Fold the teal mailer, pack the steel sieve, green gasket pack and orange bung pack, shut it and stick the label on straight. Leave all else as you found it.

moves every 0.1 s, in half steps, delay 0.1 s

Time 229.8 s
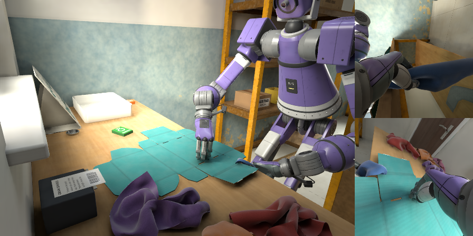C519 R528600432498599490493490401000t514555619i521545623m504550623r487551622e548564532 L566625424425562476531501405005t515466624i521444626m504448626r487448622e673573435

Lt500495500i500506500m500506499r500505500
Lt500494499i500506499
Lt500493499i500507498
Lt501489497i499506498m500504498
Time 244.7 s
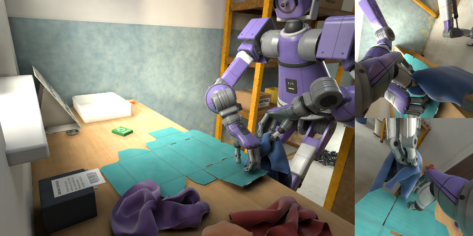C519 R558596415500600500559500420033t515523624i521571625m504571625r487572622e550555505 L577578423452587487523498403000t511466625i521453625m508451626r487453622e672556406

hold
hold
hold
hold
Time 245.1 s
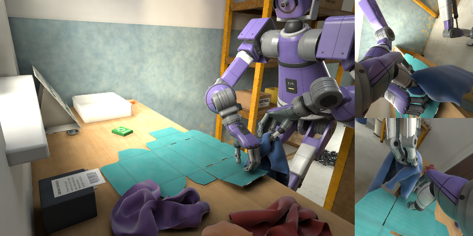C519 R558596415500600500559500420033t515523624i521571625m504571625r487572622e550555505 L577578423452587487523498403000t511466625i521453625m508451626r487453622e672556406

L498496498
R500504500 L496492499500500498500
L494490499499500496500
R500504502 L496490499
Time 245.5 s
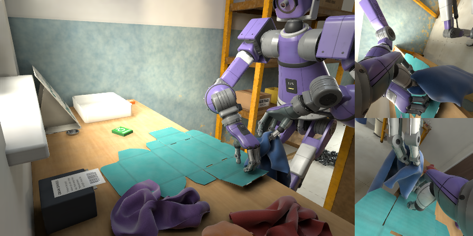C519 R558597415500600500559500420033t515523624i521571625m504571625r487572622e550555505 L576576423453587487523498403000t511466625i521453625m508451626r487453622e670555405

R500504502 L496490499499498496500
R500506502 L496490499
R500506502 L494488499500500498500
R500506502 L494488499499500496500
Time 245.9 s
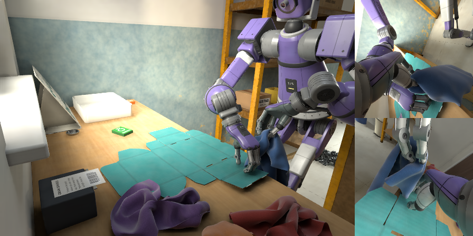C519 R558598416500600500559500420033t515523624i521571625m504571625r487572622e550556506 L575574423455588486523497403000t511466625i521453625m508450626r487453622e667555404

L494488499
R498504502 L496490501500500498500
R498506502 L496490501500500498500
L494488499501500496500
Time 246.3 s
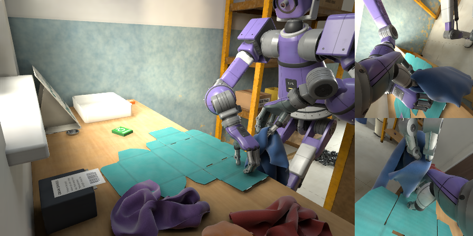C519 R558599416500600500559500420033t515523624i521571625m504571625r487572622e550556506 L574572423457589486523496403000t511466625i521453625m508450626r487453622e664554403

R500506500 L494488499
R500506502 L496488499500498498500
R500506502 L496488499498498498500
L498488500500500498500
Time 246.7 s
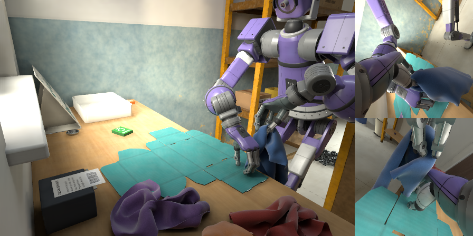C519 R558599416500600500559500420033t515523624i521571625m504571625r487572622e550556506 L573570422459590486524496403000t511466625i521453625m508450626r487452622e662553401

L502488502
L506488501
R500504502i499499500 L506488501e500500500
L506488501e500502500
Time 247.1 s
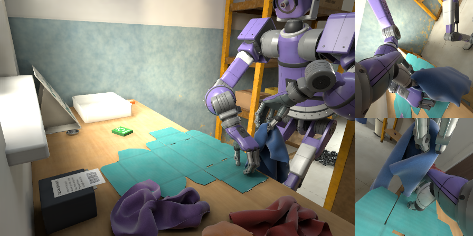C519 R558599416500600500559500420033t515523624i521571625m504571625r487572622e550556506 L574568423459590486524496403000t511466625i521453625m508450627r487452622e661553401

R498504502 L505486503
L506486501m497513493
Ri500498500 L506486501
R497512505 L506488501
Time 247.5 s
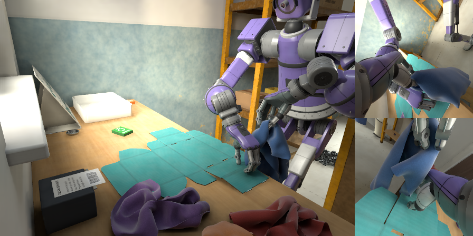C519 R558598416500600499560500420033t515523624i520571625m504571625r487572622e550556506 L575565423459590486524496403000t511466625i521453625m508450627r487452622e661553400

L504490501
L504490501
L506488501
L506486501
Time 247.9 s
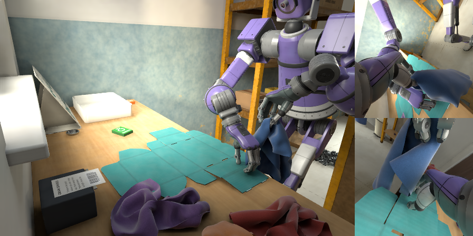C519 R558598416500600499560500420033t515523624i521571625m504571625r487572622e550556506 L576563424459590486524496403000t511466625i521453625m508450627r487452623e662552400

R498510502i501498500 L504486501
L504486501
L506484501
Rt499500500m500500501 L506484501
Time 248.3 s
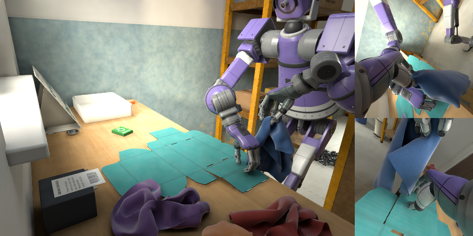C519 R558598416500600500559500420033t516523624i522571626m504571625r487572622e550556506 L577561424460590486524496403000t511466625i521453625m509449628r486450623e662551399

R499510504t498500500 L506484501
R499508504i499498500 L507482503
R497508505 L507482503
R496508503t497500500 L507476503
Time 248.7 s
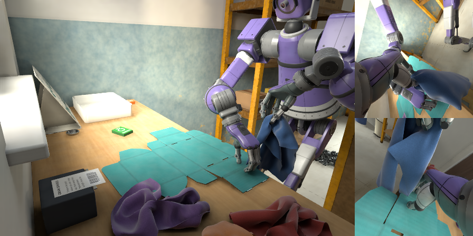C519 R558597416500600500559500420033t516523624i521570626m504571626r487572622e550556506 L578559424460590486524496403000t511465625i521453625m509449628r486449624e662550398

R496506503 L507478503
Rt497499500 L509482503
R498506502 L508484501
Rt496499500i500499499m499499499 L506482501
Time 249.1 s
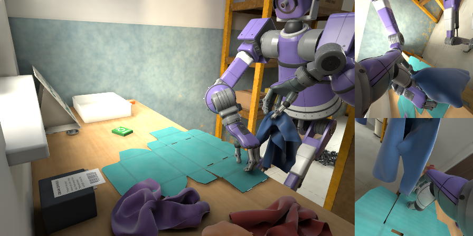C519 R558596416500600500559500420033t516523624i521570626m504571626r487572622e549556506 L579556425460590486524496403000t510464625i521453625m509448628r487453622e662549397

R496508503 L507482503
L507482503
R496510503i500499500 L507482503
R496510503 L507480503
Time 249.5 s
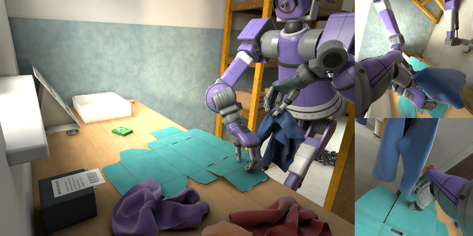C519 R558595416500600500559500420032t516523624i521571625m503570625r487572622e549556506 L580554425460590486524496403000t510464625i521453625m509447629r487453622e662548397

Rt495498500m501500500 L509478503
R497512505 L509478503t509464483i497517491
Rt495498501 L507480503t509464484
Rt497500500i499499500
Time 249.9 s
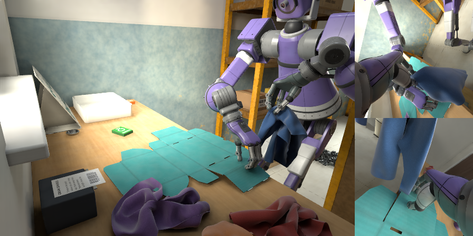C519 R559594416500600500560499420033t515523624i522572625m504571625r487572622e549555506 L581552425460590486524496403000t510463625i522452625m509447629r487453622e662547396

Rt500505499i499497499m500499500
R493518505t500506499i499496500m500498500 L504488501i497518491
Rt500506499
Rt499508499i500494499
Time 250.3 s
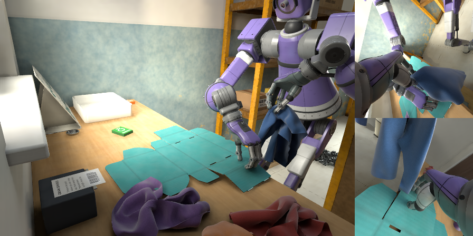C519 R559594416501600499560499420033t517524624i521573626m504571625r487572622e549555506 L581552425460590486524496403000t510462625i521452625m509446629r487453622e662547396

Rt499507499
Rt499505499
Rt498504499i500495499
hold
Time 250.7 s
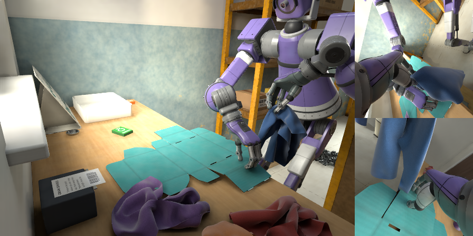C519 R558594416501600499560499420031t518525624i521572625m504571625r487572622e549556506 L581552425460590486524496403000t510462625i521452625m509446629r487453622e662547396

Rt498503500
hold
hold
Rt498502500m500499500 L502488502
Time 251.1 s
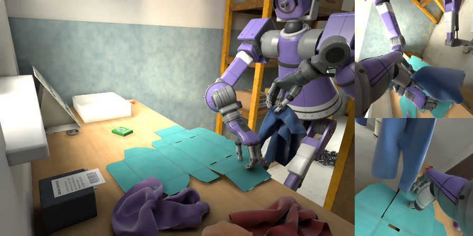C519 R558594416501600499560499420031t518526624i522572625m504570625r487572622e549556506 L581552425460590486524496403000t510462625i521452625m509446629r487453622e662547396

Rt498501500i499497500 L505484503
L507480503
Rt498500500 L507478503
R495520505 L507476503
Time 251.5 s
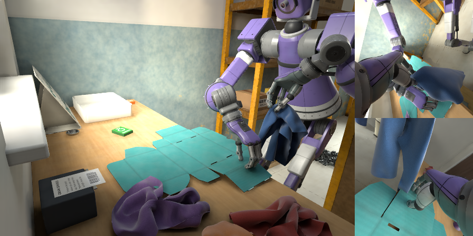C519 R559594416501600499560499420030t518526624i521573625m504570625r487572622e549555506 L582551425460591486524496403000t510462625i521451625m509446629r487453622e662546396

Rt497499500i499497500 L507476503
L509474503
R493524505503500504500 L509474503
R493526507t497500500 L507472503
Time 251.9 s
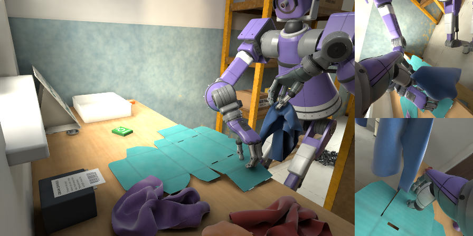C519 R559593416501600499560498420030t519527623i521573625m504570625r487572622e549555506 L582549426460591486524496403000t509462625i521451625m510445630r487453622e662545395

R500502500500500500500t496501500i499495500 L500496500
L498500500
hold
hold
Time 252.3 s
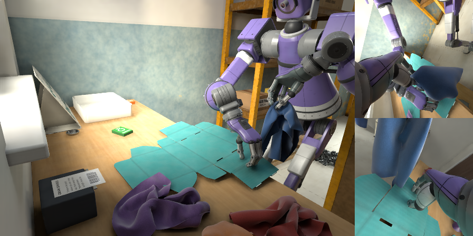C519 R559592415502600499560498420027t517528623i521570625m504569625r487572622e549555506 L582549426459590486524496403000t509461625i521451625m510445630r487453622e662545395

L500498500500500500500
hold
Rt499499501
Rt499498501i500499500m500501500
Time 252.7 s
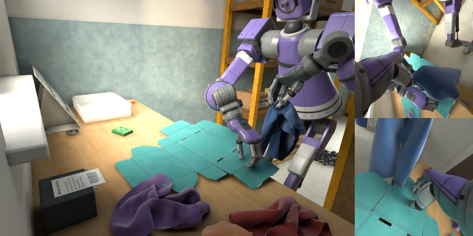C519 R559592415502600499560498420027t516528623i521570625m504569625r487572622e549555506 L582549426460590486524496403000t509461625i521451625m510445630r487453622e662545395

hold
Rt499497500
Ri501500500
hold
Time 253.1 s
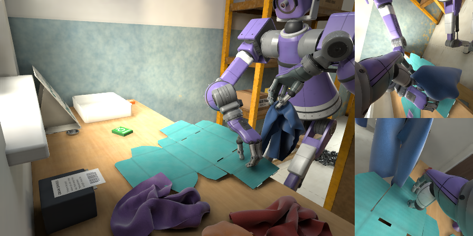C519 R559592415501600499560498420028t516527623i521569625m504570625r487572622e549555506 L582549426460590486524496403000t509461625i521451625m510445630r487453622e662545395

Rt499497501i500501500
hold
R500514500500502500500 L500502500
R500526498500504502500 L500512500
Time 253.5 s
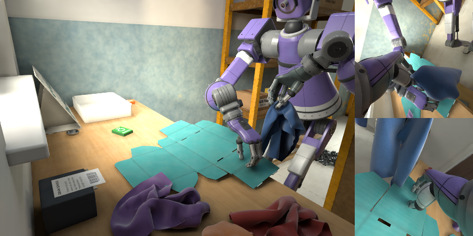C519 R559593415501600499559498420029t516526624i521569625m504570625r487572622e549555506 L582549426460590486524496403000t509461625i521451625m510445630r487453622e662545395

R502536498502504502500 L500526500
R502540498502504502500 L502538500
R502534498t499498500 L505556503
R500524500500502502500 L511572506
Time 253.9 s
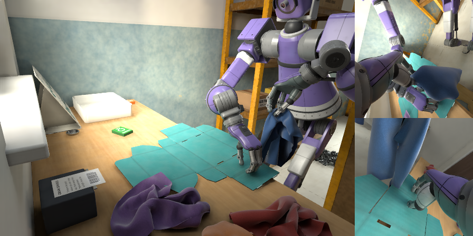C519 R560599415501600500557499418029t516526624i521569625m504570625r487572622e551557505 L582558426460590486524496403000t509461624i521451625m510445630r487453622e666549398

R500514500500502502500 L511560506
L507530503
R500506500
L500500500
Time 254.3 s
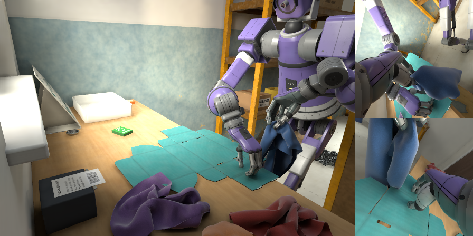C519 R560600415500600500557500418030t516525624i521568625m504570625r487572622e551557505 L584566427459590486524496403000t509461624i521451625m509445629r487453622e672551402

hold
hold
R500508500
R500514500
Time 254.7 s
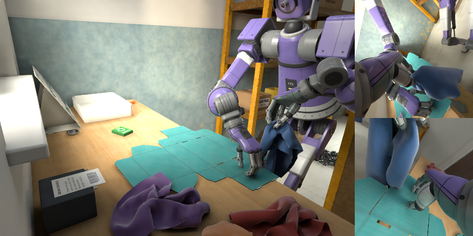C519 R560600415500600500557500418030t516524624i521568625m504570625r487572622e551557505 L584566427459590486524496403000t509461624i521451625m509445629r487453622e671551402

R500520500
R498526502
R498530502 L500502498
R498534502t499502500
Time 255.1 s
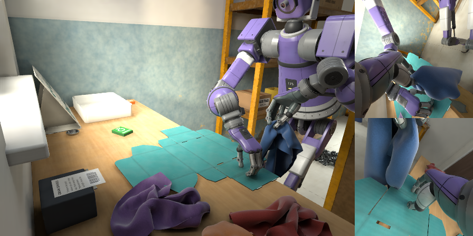C519 R560600414500600499557500418031t516523624i521567625m504570625r487572622e552557505 L584566427459590486524496403000t509461624i521451625m509445629r487453622e672551402

R498536502t500503500i500502500
Rt500504500i500502500
R497536505t500505500i500501500m500499500
Rt500507499
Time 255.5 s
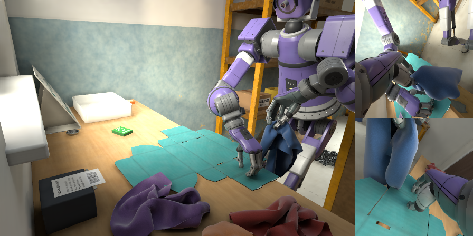C519 R560600414499600500557500418031t516523624i521567624m504570624r487572622e552557505 L584566427459590486524496403000t509461624i521451625m509445629r487453622e672551402

Rt500508499i500500501
R497538505
Ri500499500
hold
Ri499500500
Rt499507500 L502504500502502502500
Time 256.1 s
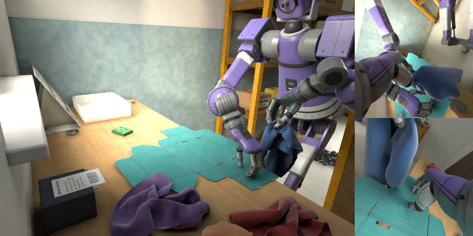C519 R560600414499600500557500418031t516523623i521567624m504569624r487572622e552557505 L584566427459590486524496403000t509461624i521451625m509445629r487453622e672551402

Ri500500501 L524526512511508504500e541514528
L546552525521514507500e573518552
L551566531521516507500e576516557
Rt499506499i500501500 L547574527517512505500e565512557
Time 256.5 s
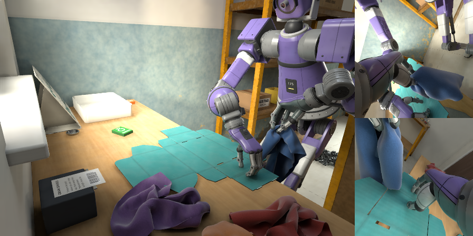C519 R560600414499600500557500418030t516523624i521566625m504569625r487572622e552557505 L592575433454589500515508402000t509461624i521451625m509445629r487453622e683554411

Rt499505500 L538578523510508502500e551512553
Rt499503500i500502501m500501501 L531582518e539510547
Rt499504500 L524588514e529510542
L518590509e518514538
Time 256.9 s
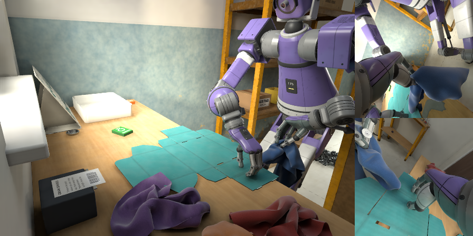C519 R560600414499600500557500418030t516523624i521567624m504569625r487572622e552557505 L599592438453588506512513402000t509461624i521451625m509445629r487453622e692556421

Rm500501500 L509592505e505518534
Rt499504500 L500590498500500500500e492522526
Rt499503500 L491592491
L486586488
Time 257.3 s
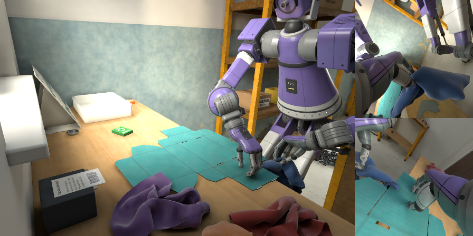C519 R560600414500600500557500418030t516523624i521566625m504569625r487572622e552557505 L600612438453588506512513402000t509461624i521451625m509445629r487453622e691561427

L489554492
L495520497
hold
hold
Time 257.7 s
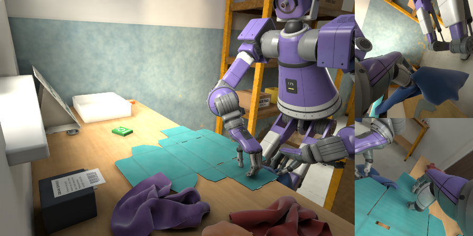C519 R560600414500600500557500418030t516523624i521566625m504569625r487572622e552557505 L598619437452588505512513401000t508461624i521451625m509445629r487453622e688563428

hold
hold
L504502501
L509506503
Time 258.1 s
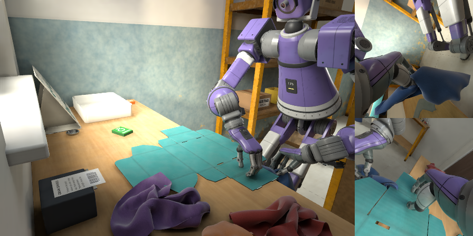C519 R560600414500600500557500418030t516523624i521566625m504569625r487572622e552557505 L598619437452588505512512401000t508461624i521451625m509445629r487454622e689563429

L509506503
L509506503
L511506504
L511508504
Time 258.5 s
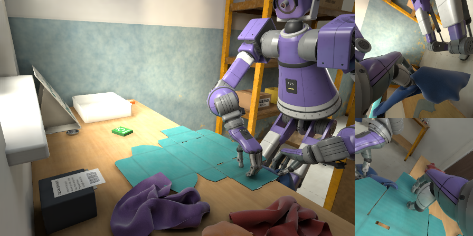C519 R560600414500600500557500418030t516523624i521566625m504569625r487572622e552557505 L600620438452588505512512401000t507461624i521451625m509445629r487454622e690562429

L511508504
L511508504
L511508506
L513508506
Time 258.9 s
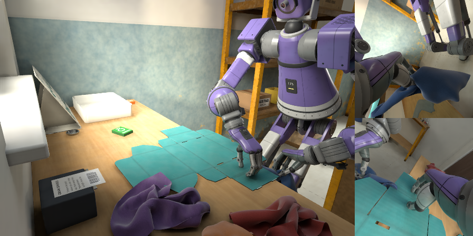C519 R560600414500600500557500418030t516523624i521566625m504569625r487572622e552557505 L602621439452587505512512401000t507461624i521451625m509445629r487454622e692562430

L513510506
L513510506
L513510506
L513510506t513468485
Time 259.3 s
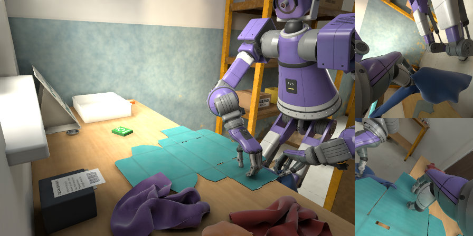C519 R560600414500600500557500418030t516523624i521566625m504569625r487572622e552557505 L604622440452587505512512401000t505460624i521452625m509446629r487455621e693561431

L513510506
L515510508
L515510508
L515510508
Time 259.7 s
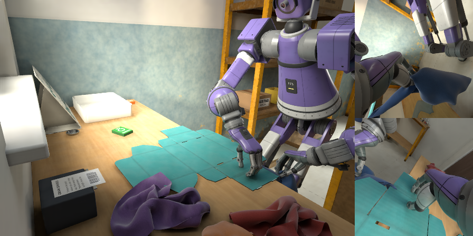C519 R560600414500600500557500418030t516523624i521566625m504569625r487572622e552557505 L605623440451587505512512401000t504460623i521453625m509446629r487454621e695561432

L516512510
L518512509t515469486
L518512509
L520514509
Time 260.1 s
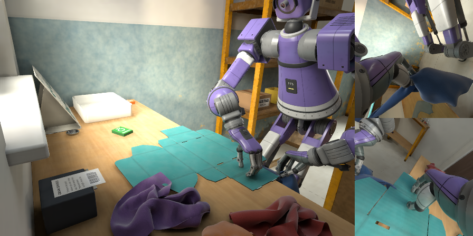C519 R560600414500600500557500418030t516523624i521566625m504569625r487572622e552557505 L607624441451587504513512402000t502459623i521453624m509447629r487454621e696560433

L520514511
L520514513
L522516513
L500496498500500500500
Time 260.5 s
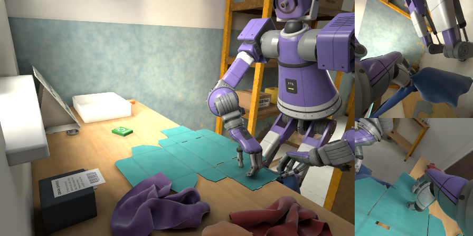C519 R560600414500600500557500418030t516523624i521566625m504569625r487572622e552557505 L608625442450586504513512402000t502460623i521453625m509447629r487455621e697560434

hold
hold
hold
L507504503
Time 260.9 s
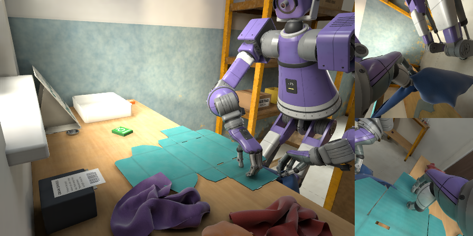C519 R560600414500600500557500418030t516523624i521566625m504569625r487572622e552557505 L607623441448586503513511402000t502460623i521454624m509447629r487454621e697560434

hold
hold
hold
hold
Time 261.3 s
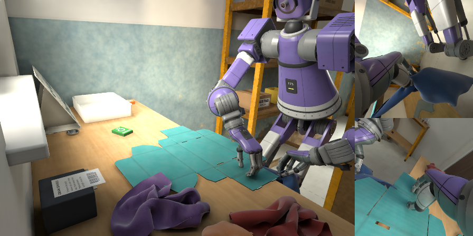C519 R560600414500600500557500418030t516523624i521566625m504569625r487572622e552557505 L607623441449586503513511402000t502460623i521454624m509447629r487454621e697559434

hold
hold
hold
hold
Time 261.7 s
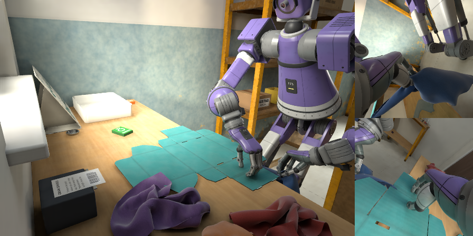C519 R560600414500600500557500418030t516523624i521566625m504569625r487572622e552557505 L607623441449586503513511402000t502460623i521454624m509447629r487454621e697559434

hold
L502500500
L478472489504504489500
L454440479508506485500
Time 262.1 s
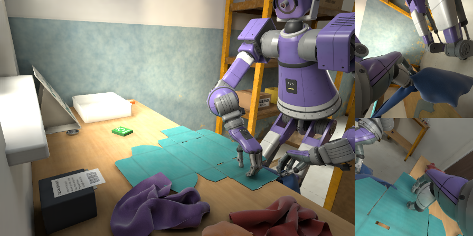C519 R560600414500600500557500418030t516523624i521566625m504569625r487572622e552557505 L605621440450587504513512402000t502459623i521454624m509447629r487455621e695560432

L459416480
L474402488
L487396492502500498500
L486396486
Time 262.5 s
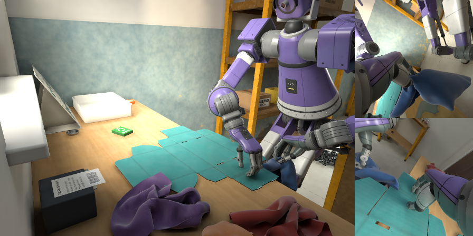C519 R560600414500600499557500418030t516523624i521566625m504569625r487572622e552557505 L599601438455589507512513402000t502459623i520455624m509446629r487453622e692557422

L476400475e476488461
L466404465e459492454
L461422459503500493500e447490447
L461436455506500487500e437488443
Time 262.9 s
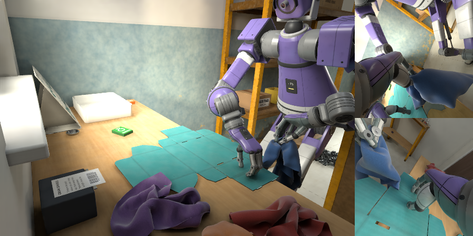C519 R560600414500600500557500418030t516523624i521566625m504569625r487572622e552557505 L594581432457590507512514402000t502459623i520455624m510446629r487453622e684554412

L462452453513498478500e427488446
R497534507 L464464453514496472500e424488453
R499510508 L477480469509498480500e451492473
R502484516502500500500 Le480496491
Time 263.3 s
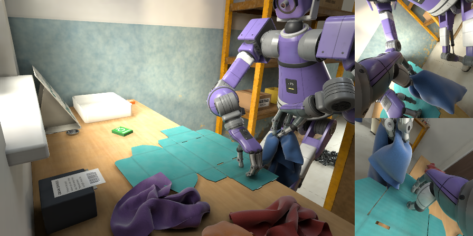C519 R560600414500600500557500418029t516524624i521568625m504569625r487572622e551557505 L588573423472595514516519403000t502459623i520455624m510446629r487453622e670552402

R511464533t499501500i500502500m500501500 L498506500
R519454546t500497501i500503500m500502501r500501500 L500506502
R518480540t500495501i500504500m500503501r500502500
R514502522
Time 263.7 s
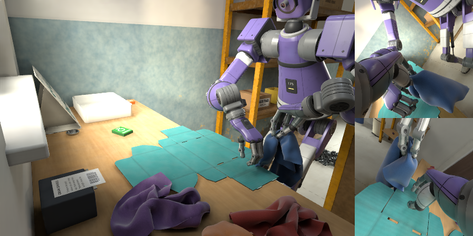C519 R563593422499600500557500418033t515523624i521571625m504571625r487572622e549559512 L587573423472595515516520403000t502459622i520455624m510446629r487453622e670552402

R507508507
R502504502
hold
hold
